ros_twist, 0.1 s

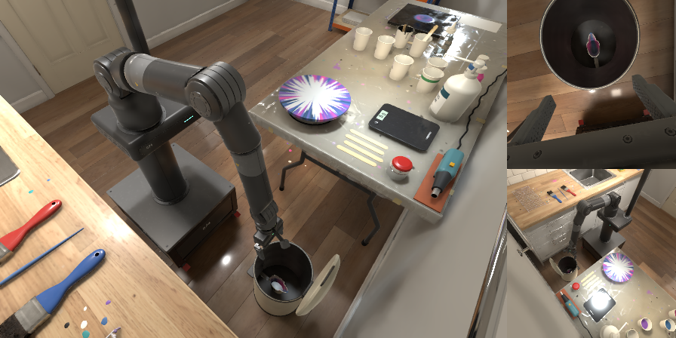R 630 30 507, 17 1 -99, 4 -100 -1, 110. Camera 827 -291 1457, -40 46 -80, 77 64 -1

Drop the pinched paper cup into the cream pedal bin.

finished: true
